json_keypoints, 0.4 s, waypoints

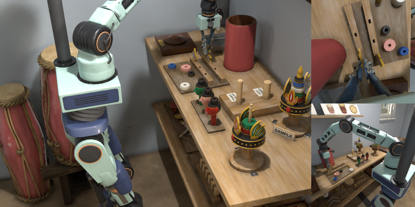R 581 344 84, 0 5 -100, -100 -5 -1, 7. Base. Camera -64 -1462 1045, 17 82 -55, 97 -23 -4
{"arm": {"points": [580.1, 338.5, 203.6, 594.3, 344.9, 83.8, 567.0, 343.4, 83.6]}, "base": [0.0, 0.0, 0.000]}

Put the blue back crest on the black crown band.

{"arm": {"points": [577.0, 330.4, 234.4, 587.4, 336.5, 114.6, 567.4, 335.1, 114.5]}, "base": [-0.1, 0.0, 0.000]}
